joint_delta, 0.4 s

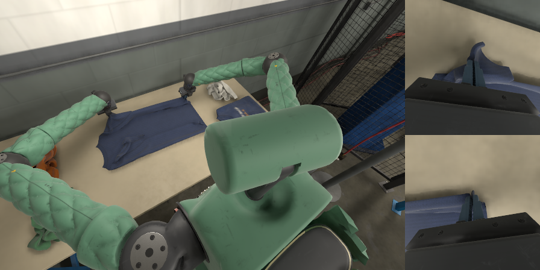R joints 92 45 -119 89 -105 49 -127, 899 -328 857, 31 0 -95, 0 -100 0, 5. L joints 83 36 -102 84 65 -59 58, 963 188 906, 39 0 -92, 0 -100 0, 3. Torso joints 759. Base. Camera 44 193 1828, 43 -38 -82, -55 -83 9

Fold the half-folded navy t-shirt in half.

R497542496585328468636501 L490544496598389506594498 B500500500
